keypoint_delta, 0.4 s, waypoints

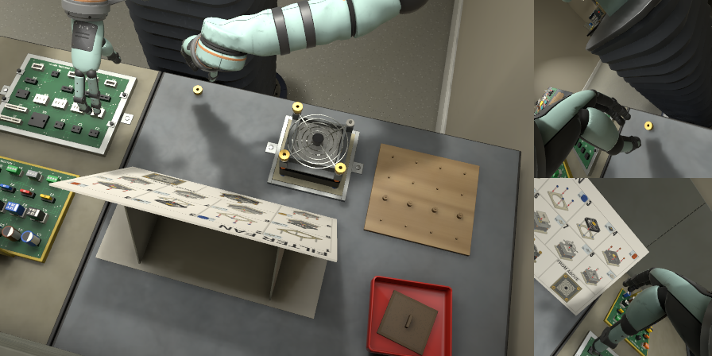R -262 689 460, 0 100 0, -25 0 -97, 81, tips 13 -10 103, 18 89 104, 3 90 105. L -122 810 570, 2 100 -1, 70 -2 -72, 28, tips 13 -19 105, 20 -60 105, 6 -60 105. Base. Camera 933, 0 92 39, 100 0 0

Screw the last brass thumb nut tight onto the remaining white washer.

R500500500 L474564529514501533476498473t500500500i500499500m500500500 B500500500
